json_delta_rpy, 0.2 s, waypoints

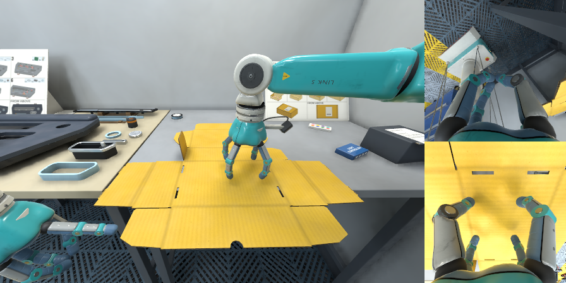R 476 -79 852, 0 1 -100, -72 70 1, 93, tips 0 -53 123, 53 0 123, 0 53 123, -54 0 123. L 299 258 783, 6 -36 -93, 98 20 -1, 7, tips 0 10 123, 10 0 123, 0 -10 124, -100 0 104. Base. Head 0 29. Camera 167 1 1088, 88 0 -48, 0 -100 0

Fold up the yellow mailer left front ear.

{"right": {"position": {"x": 28.2, "y": 9.5, "z": -1.6}, "rotation": {"roll": 0.1, "pitch": -0.2, "yaw": 0.0}, "grip": 0.74, "thumb": {"thumb_x": 0.0, "thumb_y": -0.2, "thumb_z": 0.0}, "index": {"index_x": -0.2, "index_y": 0.0, "index_z": -0.1}, "middle": {"middle_x": 0.0, "middle_y": -0.5, "middle_z": 0.2}, "ring": {"ring_x": 0.8, "ring_y": 0.0, "ring_z": 0.2}}, "left": {"position": {"x": -4.2, "y": -20.4, "z": -49.2}, "rotation": {"roll": -8.4, "pitch": -2.0, "yaw": 0.4}, "index": {"index_x": 0.3, "index_y": 0.0, "index_z": 0.5}, "middle": {"middle_x": 0.0, "middle_y": 0.1, "middle_z": 0.1}, "ring": {"ring_x": -0.6, "ring_y": 0.0, "ring_z": -0.5}}, "base": {"forward": -0.1, "left": 0.0, "turn_left": 0.0}, "head": {"pan": -0.1, "tilt": 0.0}}
